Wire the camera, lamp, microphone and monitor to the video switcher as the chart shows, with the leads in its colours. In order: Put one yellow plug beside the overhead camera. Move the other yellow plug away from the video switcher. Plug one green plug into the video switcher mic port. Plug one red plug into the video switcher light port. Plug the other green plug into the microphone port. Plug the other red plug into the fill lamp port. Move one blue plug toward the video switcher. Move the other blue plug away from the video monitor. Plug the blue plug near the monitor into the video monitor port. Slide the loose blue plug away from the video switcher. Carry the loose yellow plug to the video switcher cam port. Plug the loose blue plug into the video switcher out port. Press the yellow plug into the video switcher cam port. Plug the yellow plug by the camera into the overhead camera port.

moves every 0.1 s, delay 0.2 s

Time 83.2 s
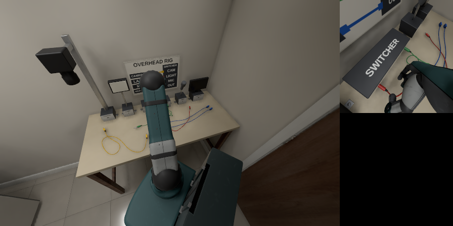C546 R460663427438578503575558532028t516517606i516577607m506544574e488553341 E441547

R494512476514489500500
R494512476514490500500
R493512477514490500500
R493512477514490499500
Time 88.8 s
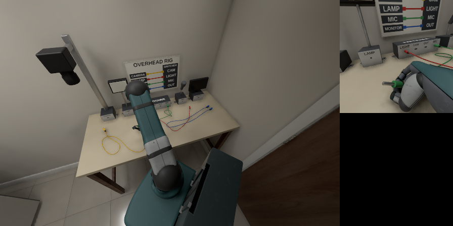C546 R437691394431569522530500595000t517540605i520550607m506545562e470569349 E441547

Rt504518488
hold
R500500500
hold
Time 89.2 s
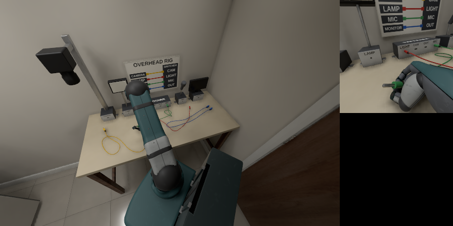C546 R437691394431569522530500595000t517540605i520550607m506545562e470569349 E441547

Ri504483487
hold
hold
Rt503515491i503488490m500500502
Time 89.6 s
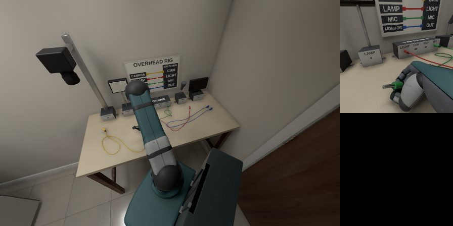C546 R438691394431569522530500595000t517540606i520549607m506545562e470569349 E441547

Rt501502498i500503498m500500504
R499501500t500486501i497520500m500497508
Rt499480501i497523501m500499509
Rt499480502i497519502m500500508
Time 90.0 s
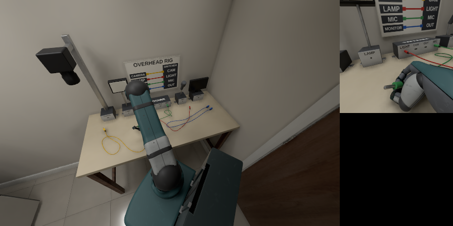C546 R437691394431569522530500595000t517539605i519555606m506544566e470569349 E441547

Rt499487500m500501507
R500501500t499490500m500501506
Ri500502500
Rt500499500i500502500
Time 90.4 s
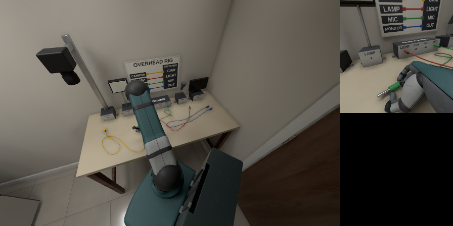C546 R438691394431569522530500595025t517518606i517573607m506543575e470569349 E441547

Rt501502499i500502500
R499501500t499501500i500499500m500500499
R499500500t500504500i501494499m500500497
Rt500507499i501491498
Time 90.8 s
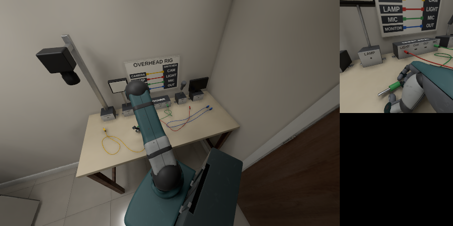C546 R438691394431569522530500595027t517517606i517574607m506543576e470569349 E441547

R499499500t500502500i500502501m500500499
R500493499i499505501
R501485499499499498500m500500501
R504484499498498495500
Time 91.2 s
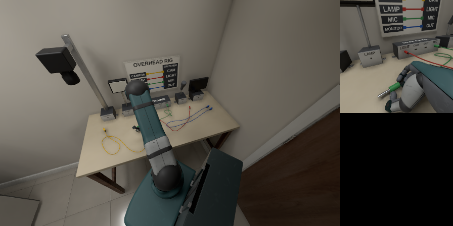C546 R438690394431569522530500595022t516521606i517572608m506544574e470568348 E441547

R509487500498497491500
R512490499497495488500
R514490498496494486500
R514491498496494487500
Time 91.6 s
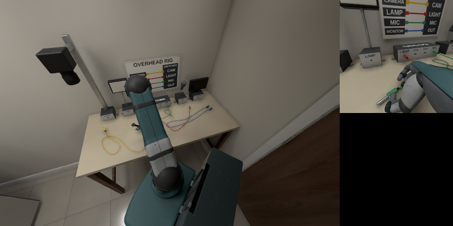C546 R441684393439578516526499597024t516520607i516574608m506544574e475559342 E441547

R512493499497494489500
R508496500498496492500
hold
hold
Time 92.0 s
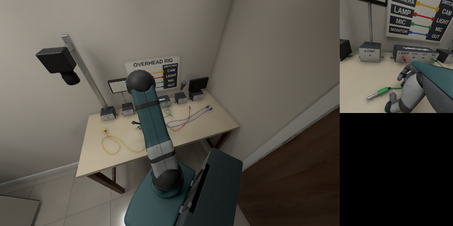C546 R447682392452587509518500598024t516520607i516574608m506544574e479553337 E441547

hold
hold
R498500500500496497500t500503500i500498500
R496501501500493493500t501506499i501495499m500500499
R494502502500490490500t501504500i501496500m500500499
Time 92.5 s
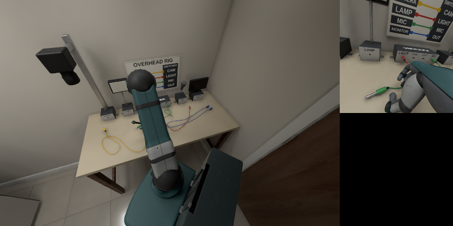C546 R446682392455589507514499599022t516521607i517573607m506544574e479552337 E441547

R493503502500488489500t501506498i501494498
R493504502501487489500t500500501i500499500m500500501
R493504501501486489500t500503499i501495499m500500499
R493503501500486489500t500497500i500501501m500500501
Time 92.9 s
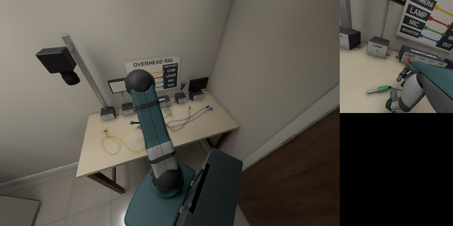C546 R445683393467594501498498600014t517526606i517568606m506544574e478552337 E441547

R493503502500486489500t500498500
R493503502501487490500i499503501m500500501
R493504501501488491500
R494507501500491493500
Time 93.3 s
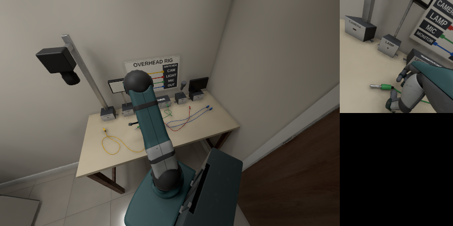C546 R442685393483598497477499597017t517524606i517569607m506544574e476553337 E441547

R495510501500494496500
R495512501500497498500
R496513500
R498509500
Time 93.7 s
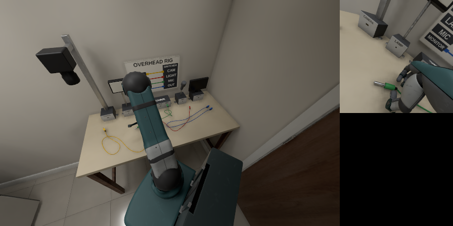C546 R440689394490599496467500595017t517524606i517569607m506544574e474556339 E441547

hold
hold
hold
R499500499t500505500i500495500
R499500499501499500500
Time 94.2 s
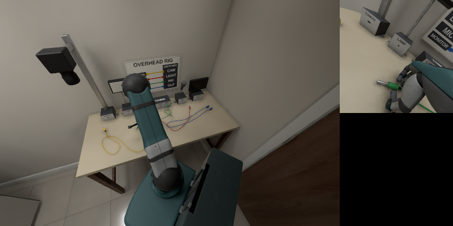C546 R440691394490599496467501595017t517524606i517569607m506544574e473557340 E441547

hold
R500500500500501501500i500495500
R501500500498506504500t500501500
R501500500498512508500t501502500i501495500
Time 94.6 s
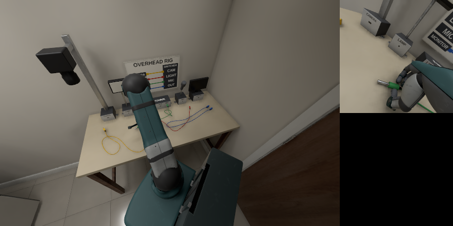C546 R440691394490599497467500594010t517529606i518564608m506544574e473557340 E441547

R501500500498514510500t501503500i501495500
R501500499498514511500t500504500i500495500
R501501499499513511500t500504500i499500500
R501501500499512510500t500505497i501494497m500500498
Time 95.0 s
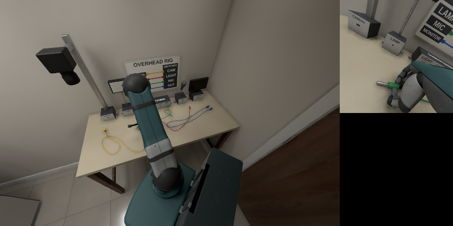C546 R439691394475597496485500599005t518531607i518558608m506544574e473558341 E441547

R501501500499512510500t502512493i503488492m500500497
R501501499500511511500t502517489i504482488m500500497
R501500499501510511500i502484489m500500497
R501500500501509510500t501518490i501482489m500500497
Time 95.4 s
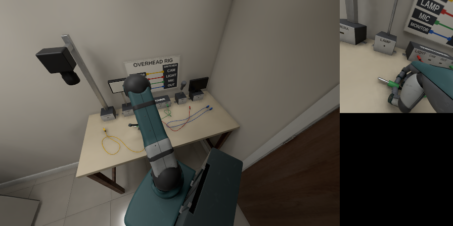C546 R439691393460592501503500600002t519534606i521557607m506544572e473559342 E441547

R501501500501506506500m500500497
Rm500500497
Rm500500497
R500500500500500500500
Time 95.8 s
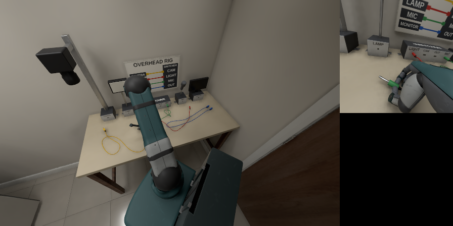C546 R439691394452587506512500599001t518535606i519557608m506544568e473561343 E441547

Rm500500497
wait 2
Rm500501498
hold
R500501500500501502500
R499501501501504506500
